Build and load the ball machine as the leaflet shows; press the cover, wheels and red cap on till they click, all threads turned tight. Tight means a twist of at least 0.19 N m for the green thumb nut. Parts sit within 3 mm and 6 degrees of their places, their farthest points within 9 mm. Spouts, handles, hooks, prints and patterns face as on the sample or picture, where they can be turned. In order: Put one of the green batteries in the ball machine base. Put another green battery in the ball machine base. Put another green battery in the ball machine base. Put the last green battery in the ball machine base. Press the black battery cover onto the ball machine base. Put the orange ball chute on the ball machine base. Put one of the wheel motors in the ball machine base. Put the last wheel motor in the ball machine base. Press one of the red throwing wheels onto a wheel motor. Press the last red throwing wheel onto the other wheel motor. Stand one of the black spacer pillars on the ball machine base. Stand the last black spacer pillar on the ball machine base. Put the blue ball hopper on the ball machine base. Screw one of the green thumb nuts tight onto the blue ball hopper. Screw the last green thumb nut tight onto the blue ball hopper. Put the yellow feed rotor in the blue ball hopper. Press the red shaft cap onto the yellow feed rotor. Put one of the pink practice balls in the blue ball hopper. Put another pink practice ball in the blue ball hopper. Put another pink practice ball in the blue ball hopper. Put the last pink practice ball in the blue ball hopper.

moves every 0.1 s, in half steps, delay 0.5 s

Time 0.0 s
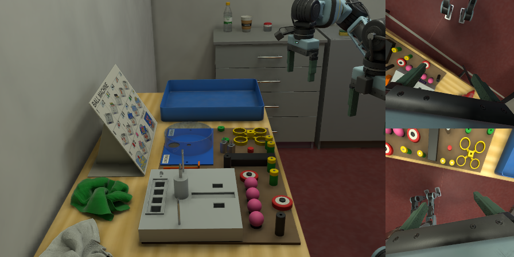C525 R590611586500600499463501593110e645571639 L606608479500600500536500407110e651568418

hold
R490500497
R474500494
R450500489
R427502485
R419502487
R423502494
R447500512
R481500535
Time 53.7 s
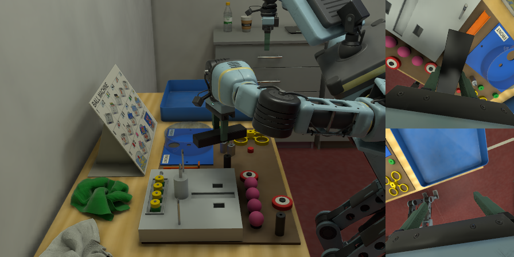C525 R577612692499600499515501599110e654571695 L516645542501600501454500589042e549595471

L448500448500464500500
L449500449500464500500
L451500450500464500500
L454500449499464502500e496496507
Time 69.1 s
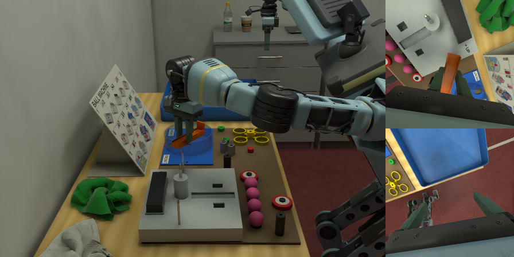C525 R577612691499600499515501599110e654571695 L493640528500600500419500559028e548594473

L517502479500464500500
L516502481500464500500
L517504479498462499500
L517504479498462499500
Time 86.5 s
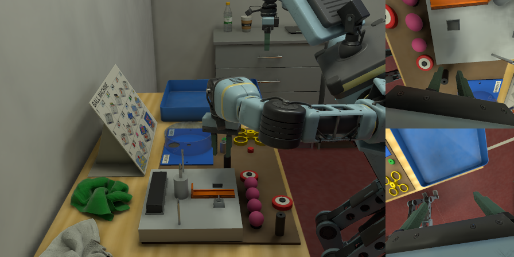C525 R577612691499600499515501599110e654571695 L522658541500600500406500535032e549599469

L508506593502516501500
L507510581500514500500
L504514560500510500500e501508558
L502518537502506501500e500508536
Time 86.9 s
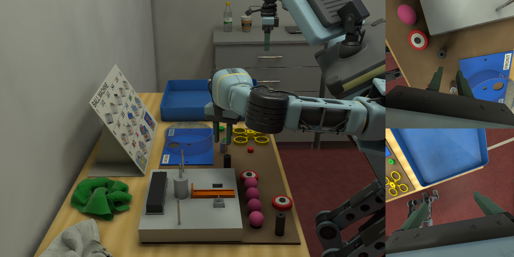C525 R577612692499600499515501599110e654571695 L524659563501600500412501547032e544599489

L500518518502504501500e500506518
L501514507
hold
hold
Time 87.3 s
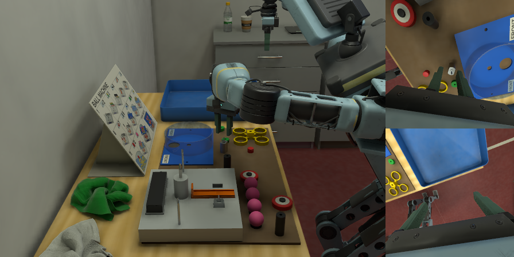C525 R577612692499600499515501599110e654571695 L526661581501600499417501556032e543601506

hold
hold
hold
hold
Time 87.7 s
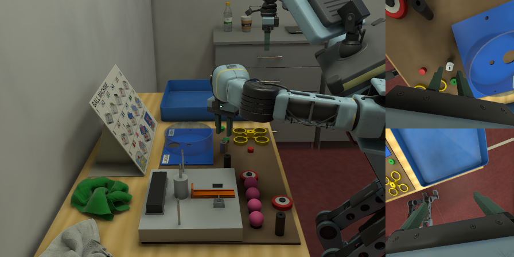C525 R577612691499600499515501599110e654571695 L526663583500600500418500558032e544602508

L498514499500496500500
L498528499500494500500
L501540498500494500500
L500544500
L500534500500498500500
L500520500
L500508500
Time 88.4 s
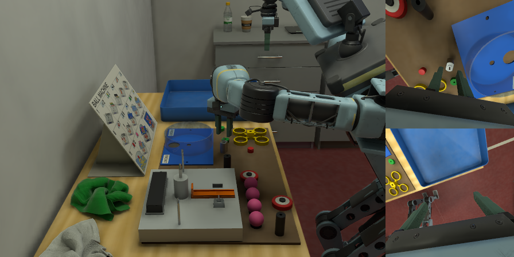C525 R577612691499600499515501599110e654571695 L526665583500600500417500556032e543604508

hold
hold
L500500500500500500483
hold
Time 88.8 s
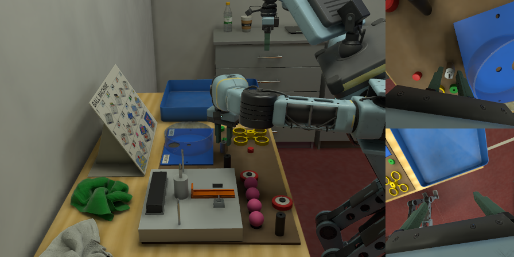C525 R577612691499600499515501599110e654571695 L526673583500600500416500554032e543608508

hold
hold
hold
L500500500500500500493
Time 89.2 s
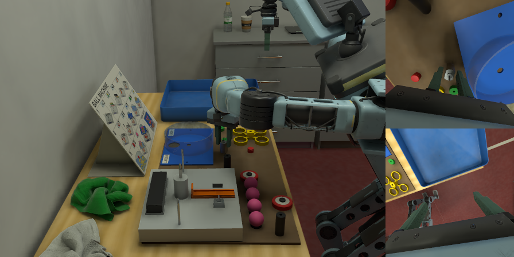C525 R577612691499600499515501599110e654571695 L526674583500600500416500554031e543608508

L501494498500500500504
L500482496500502500500
L499468484500506500500
L498458468500512500500e500472469
L493454450500520500500e500470453
L493456432500528500500e503474435
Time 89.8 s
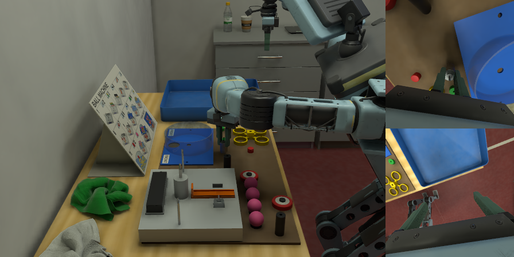C525 R577612691499600499515501599110e654571695 L526673583500600500416500554020e543608508

L492460420500532500500e505478425
L490464415500534500500e510484420
L490468415498534499500e513490422
L490472415498534499500e517492424
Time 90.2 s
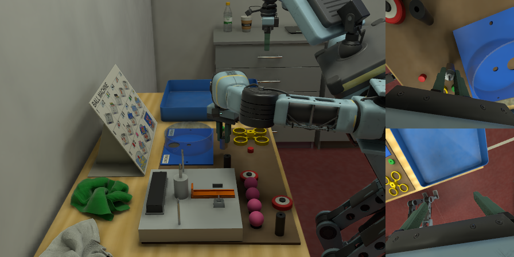C525 R577612692499600499515501599110e654571695 L525665576500600500421500562020e543603501

L493484414500534500500e520494427
L492492416500534500500
L492500416498534499500
L490504415500534500500
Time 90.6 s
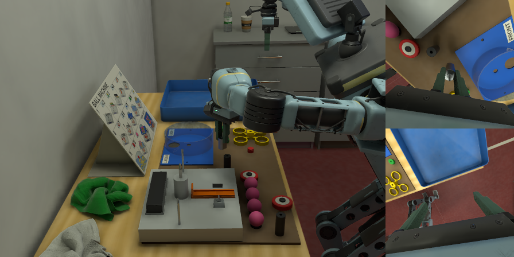C525 R577612691499600499515501599110e654571695 L522657558500600500439500579020e545599484

L491510413500534500500
L490510415500534500500e532510440
L491510418498534499500e532508444
L491512422498532499500e532510449
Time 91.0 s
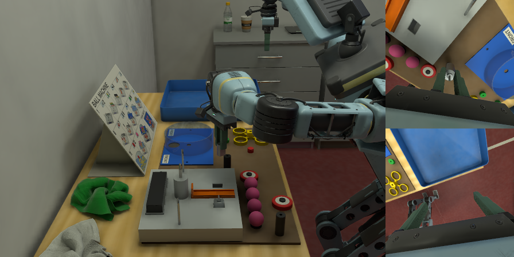C525 R577612691499600499515501599110e654571695 L520655540500600500461500592020e549600468

L493516437500526500500e527508458
L496516454500520500500
L498510472500512500500
L499508488
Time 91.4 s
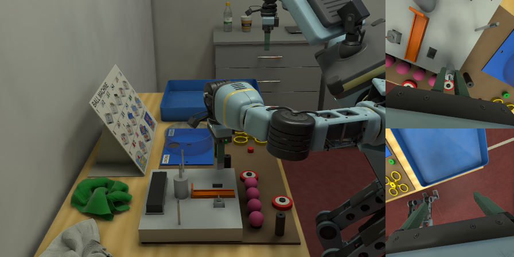C525 R577612691499600499515501599110e654571695 L518657521500600500486500599020e556602454

L499504497
hold
hold
L500500500
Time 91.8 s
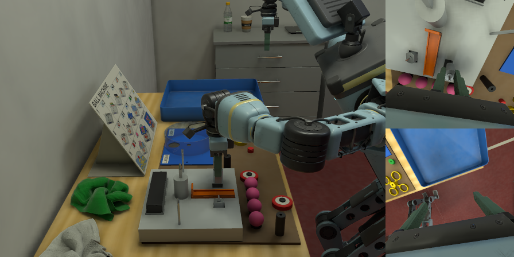C525 R577612691499600499515501599110e654571695 L516661511500600500501500600020e560604447

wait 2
L499500502
L499502502499502502500
L499506502
L500510500
L498512499
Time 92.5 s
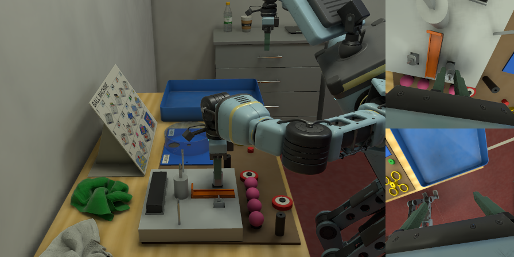C525 R577612691499600499515501599110e654571695 L516661510500600500502500600020e561605447

L498510499
L500510500
L500510500
L500510500
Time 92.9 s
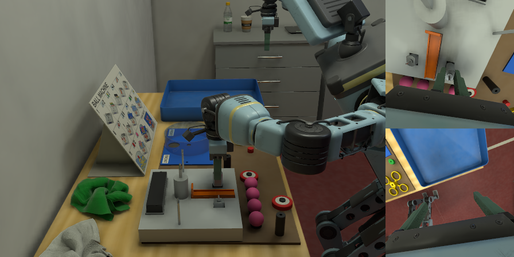C525 R577612691499600499515501599110e654571695 L516663511500600500502500600020e560605447

L500510500
L500512500
L500512500
L500510500
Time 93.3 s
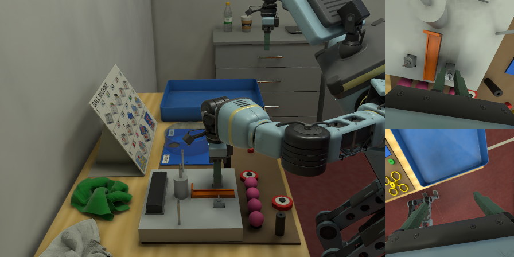C525 R577612691499600499515501599110e654571695 L516665511500600500502500600020e560606447

L500510500
L500508500
hold
hold
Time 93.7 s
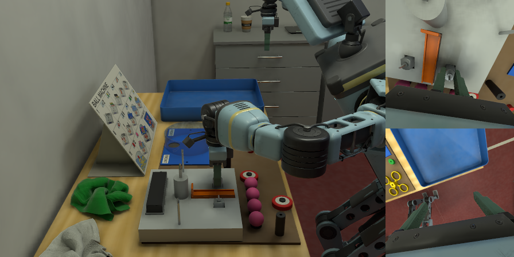C525 R577612691499600499515501599110e654571695 L516668511500600500502500600020e560608447

L500502500500500500510
L500502500500500500507
hold
hold
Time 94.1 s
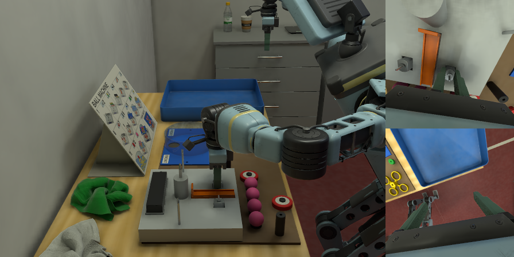C525 R577612691499600499515501599110e654571695 L516669511500600500502500600020e560608447

L500492500
L502478501
L505464504500496500500
L509456509500490500500
L514458516500484500540e498476504
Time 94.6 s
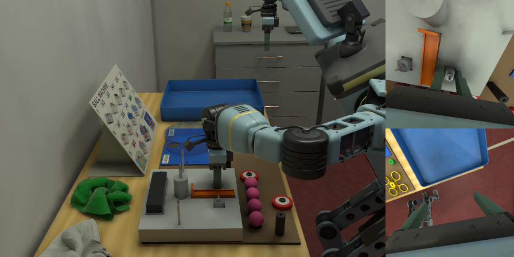C525 R577612691499600499515501599110e654571695 L516669511500600500502500600027e560608447

L524470523500476500540
L531484528500470500536
L533496534501468498500
L533504536501466498500
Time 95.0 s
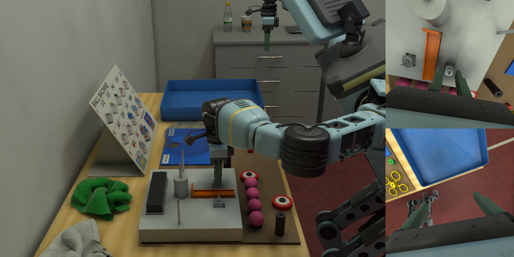C525 R577612691499600499515501599110e654571695 L517662511500600500499500600027e560606447

L536508535500464500500
L536508535500464500500
L536508535500464500500e490496515
L534508535500464500500e489492517
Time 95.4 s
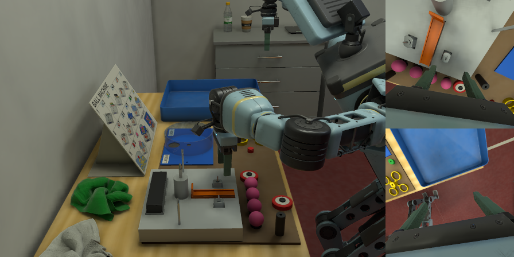C525 R577612691499600499515501599110e654571695 L523658517500600500478500598071e559603449

L534506535500464500500e488492521
L536508535500466500500
L534508535500466500500
L530510530501470498500
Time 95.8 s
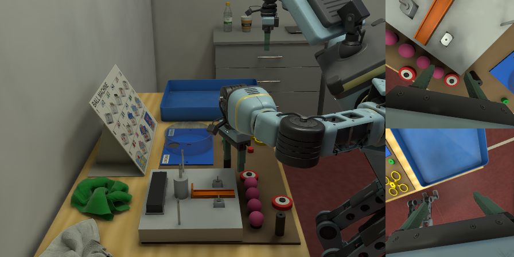C525 R577612691499600499515501599110e654571695 L531660525500600500453500588071e557603452

L524510523501476498500
L515508514500484500500
L507504508500492500500
L503502504
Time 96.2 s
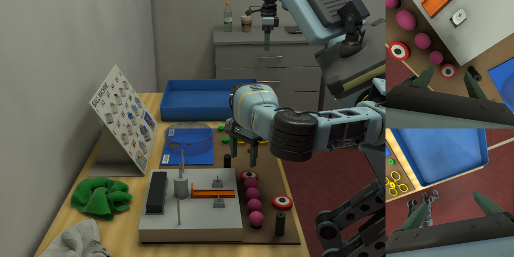C525 R577612691499600499515501599110e654571695 L539662532500600499432500573071e554602456

hold
hold
hold
hold
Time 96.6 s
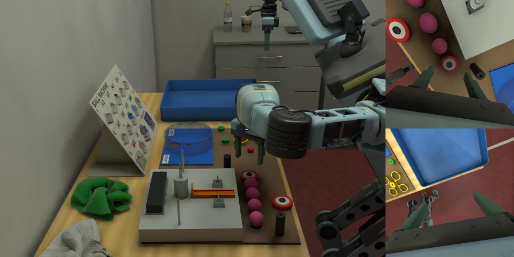C525 R577612691499600499515501599110e654571695 L543663536500600500423500563071e553602459

hold
L500514500
L500530500502498501500
L502548501
L502556501e496522503
L500556500
L500546500
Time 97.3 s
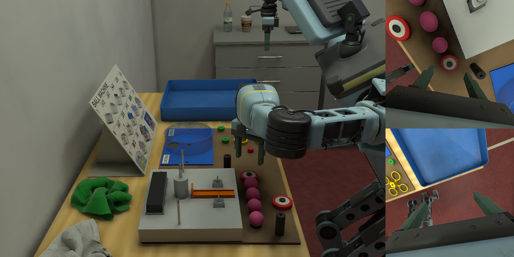C525 R577612691499600499515501599110e654571695 L543664536500600500423500563071e553603459

L500532500
L500516500
L500506500
hold
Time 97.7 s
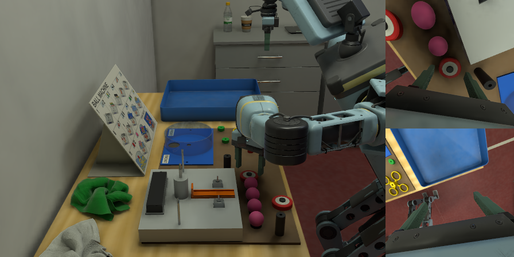C525 R577612691499600499515501599110e654571695 L543675536500600501422500563071e552608459

L500500500500500500479
hold
hold
hold
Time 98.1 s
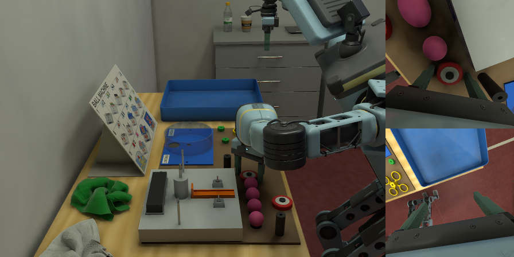C525 R577612691499600499515501599110e654571695 L543680536500600501422500563071e552611460

hold
hold
L500498500500500500490
L501486498
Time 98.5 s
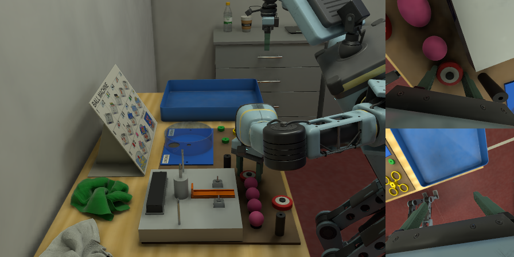C525 R577612691499600499515501599110e654571695 L543680536500600501422500563058e552611460

L499470497
L495452488
L487440476
L478442458e525470463
L469448440e531474455
L463458426e539488448
L457468419e542490449
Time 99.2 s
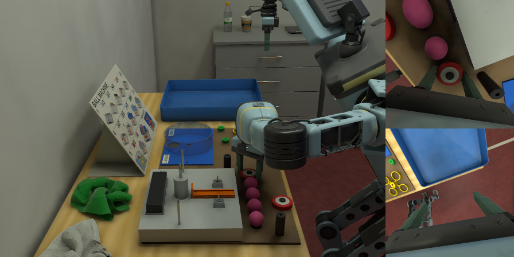C525 R577612691499600499515501599110e654571695 L543676535500600501422500563057e553608458

L457476415
L455478414
L456482412
L456490412
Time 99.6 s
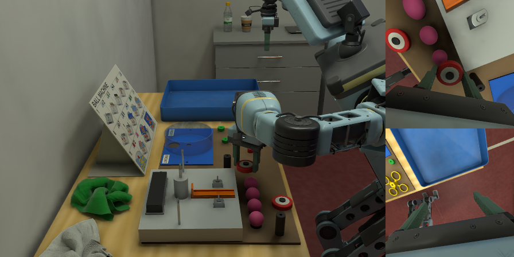C525 R577612692499600499515501599110e654571695 L537663525500600501422499563057e559603449

L458496417
L461502425
L470506443e514502489
L479508461e507498495
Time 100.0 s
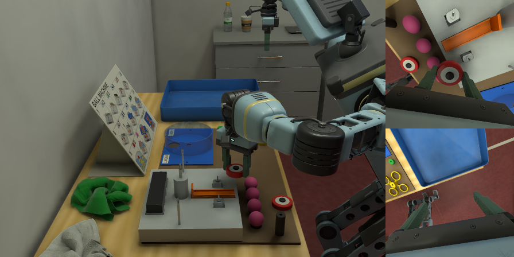C525 R577612691499600499515501599110e654571695 L527658507500600501422499563057e568603439

L490506480
L497506492
L498504499
hold
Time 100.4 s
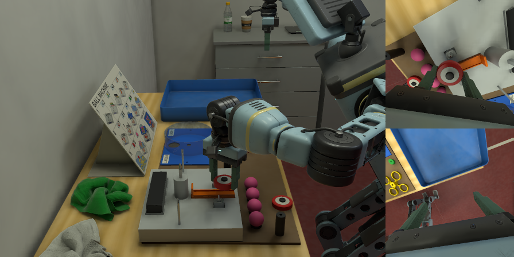C525 R577612691499600499515501599110e654571695 L518658490500600501422500563057e573605434

hold
hold
hold
hold
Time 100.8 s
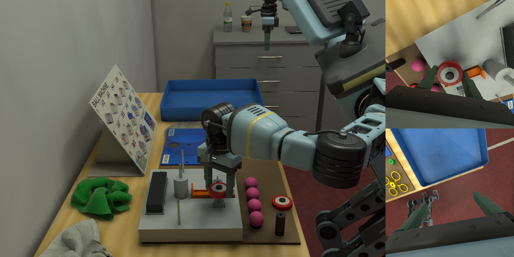C525 R577612691499600499515501599110e654571695 L516659486500600500422500563057e574605434

L500504500
L499506502
L500510500
L500510500
L500512500
L500512500
L500512500
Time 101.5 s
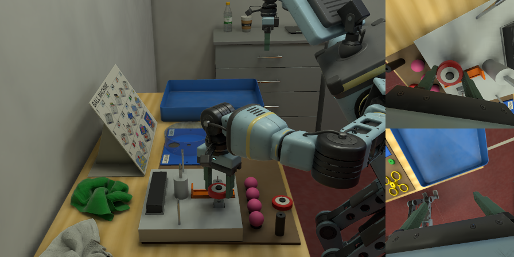C525 R577612691499600499515501599110e654571695 L516660486500600500422500563057e573605434

L500512500
L500510500
L500508500
hold
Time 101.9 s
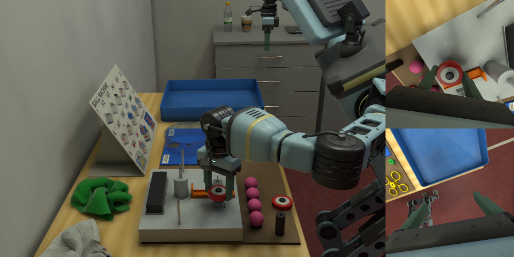C525 R577612691499600499515501599110e654571695 L516662486500600500422500563057e573606434

hold
hold
L500510500
L500514500
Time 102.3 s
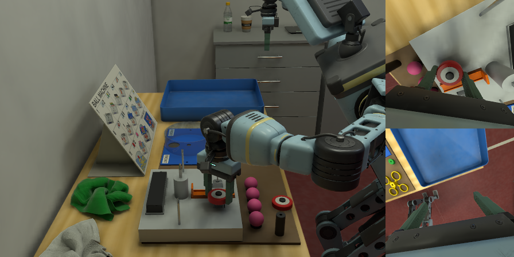C525 R577612691499600499515501599110e654571695 L516664486500600500422499563057e573607434

L500520500
L500524500
L500528500
L500532500
L500538500
L500542500
L500548500
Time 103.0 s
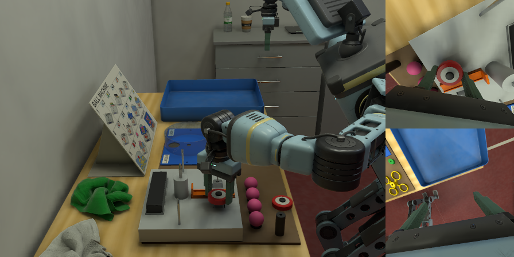C525 R578612692499600499515501599110e654571695 L516664486499600500422499563057e573607434

L496504498500500500500
L498504499
hold
hold
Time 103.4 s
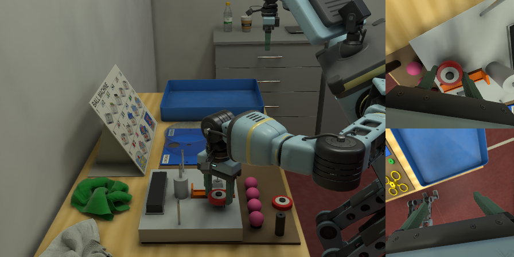C525 R578612692499600499515501599110e654571695 L516664486499600500422499563057e573607434

L497504501500500500500
hold
L498500499
hold
